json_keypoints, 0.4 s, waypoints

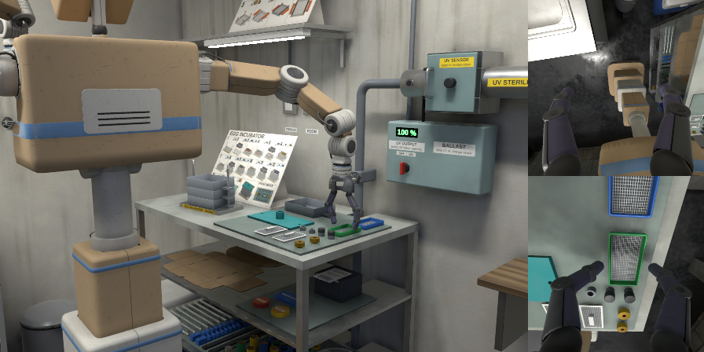R -178 -645 42, 0 1 -100, -100 -7 0, 67, tips 0 -26 146, 0 58 147. L 430 124 398, 0 0 -100, -1 -100 0, 126, tips 0 75 146, 0 -74 147. Base. Camera -1263 429 458, 80 -58 -18, -59 -81 -1
{"right": {"points": [-178.0, -645.5, 162.0, -134.1, -641.7, 42.1, -221.4, -647.8, 41.9], "thumb": [0.0, -26.4, 145.9], "index": [0.0, 57.7, 146.8]}, "left": {"points": [429.7, 124.1, 517.9, 429.4, 50.6, 398.1, 430.9, 196.7, 397.6], "thumb": [0.0, 74.5, 146.0], "index": [0.0, -74.1, 146.5]}, "base": [0.0, 0.0, 0.000]}

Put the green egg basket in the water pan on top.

{"right": {"points": [-176.9, -645.3, 150.3, -133.3, -641.7, 30.3, -220.7, -647.8, 30.3], "thumb": [0.0, -26.5, 145.9], "index": [0.0, 57.5, 146.8]}, "left": {"points": [429.4, 123.9, 517.8, 429.3, 50.6, 398.0, 430.8, 196.6, 397.6]}, "base": [0.1, 0.0, 0.000]}
